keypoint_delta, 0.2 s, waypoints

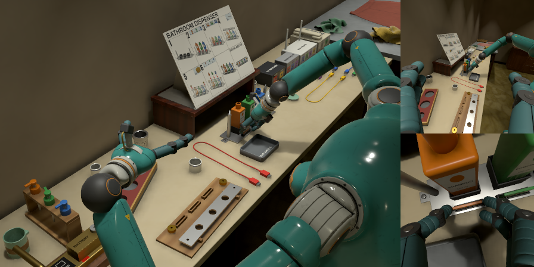R 188 933 1484, -39 86 33, 74 8 67, 44, tips 0 -32 145, 12 32 147, -12 27 145. L -96 547 843, 34 7 94, 94 -5 -33, 126, tips 0 75 145, 12 -74 147, -12 -74 147. Base. Camera 969, 0 54 84, 100 0 0

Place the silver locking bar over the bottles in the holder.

R500500500496500496504501504t500498500i500501500m500505501 B500500500
